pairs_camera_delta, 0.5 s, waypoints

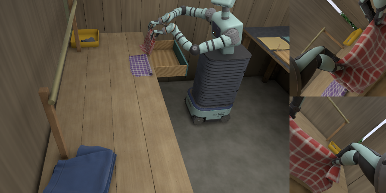R 44 -641 2167, -51 69 51, -85 -31 -43, 0, tips 14 35 106, 18 45 106, 3 39 106. L 69 -527 2045, -50 64 58, 86 39 32, 0, tips 13 -31 106, 18 -43 106, 3 -43 106. Base. Camera 1893, 4 -75 -66

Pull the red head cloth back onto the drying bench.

R: position x=+15 y=+27 z=-30 rotation rx=+0.7 ry=+2.1 rz=-2.3 thumb thumb_x=+4 thumb_y=+41 thumb_z=-25 index index_x=-4 index_y=-29 index_z=-16 middle middle_x=+3 middle_y=-14 middle_z=-9 | L: position x=+15 y=+23 z=-33 rotation rx=+0.1 ry=+1.9 rz=-2.1 thumb thumb_x=+6 thumb_y=-41 thumb_z=-25 index index_x=-3 index_y=+27 index_z=-16 middle middle_x=+1 middle_y=+15 middle_z=-9 | base forward=+0 left=+0 turn_left=+0.0
